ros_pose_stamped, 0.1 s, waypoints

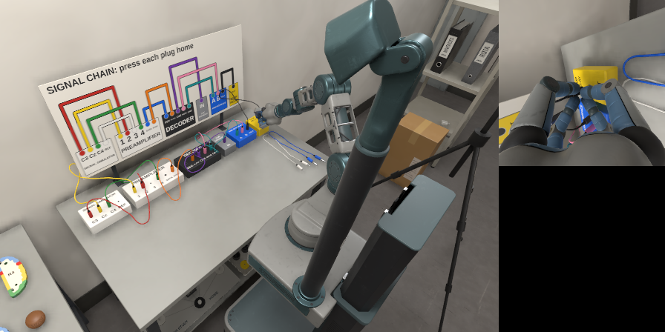R 624 -387 86, 73 -14 -67, -33 79 -52, 11, tips 0 -18 156, 9 0 152, 0 12 153, -18 0 156. Base. Camera -173 575 965, 48 -54 -70, -71 -70 6
pose: {position: {x: 0.6243, y: -0.3873, z: 0.0858}, orientation: {x: -0.264, y: 0.876, z: -0.186, w: 0.359}}
gripper: {position: 0.0106}
thumb: {thumb_x: 0.0000, thumb_y: -0.0179, thumb_z: 0.1557}
index: {index_x: 0.0088, index_y: 0.0000, index_z: 0.1520}
middle: {middle_x: 0.0000, middle_y: 0.0117, middle_z: 0.1529}
ring: {ring_x: -0.0179, ring_y: 0.0000, ring_z: 0.1557}
base: {forward: 0.0000, left: 0.0000, turn_left: 0.000}

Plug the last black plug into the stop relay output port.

pose: {position: {x: 0.6249, y: -0.3871, z: 0.0722}, orientation: {x: -0.267, y: 0.885, z: -0.176, w: 0.337}}
gripper: {position: 0.0000}
thumb: {thumb_x: 0.0000, thumb_y: -0.0038, thumb_z: 0.1488}
index: {index_x: -0.0041, index_y: 0.0000, index_z: 0.1444}
middle: {middle_x: 0.0000, middle_y: -0.0026, middle_z: 0.1442}
ring: {ring_x: 0.0034, ring_y: 0.0000, ring_z: 0.1432}
base: {forward: 0.0000, left: 0.0001, turn_left: 0.000}
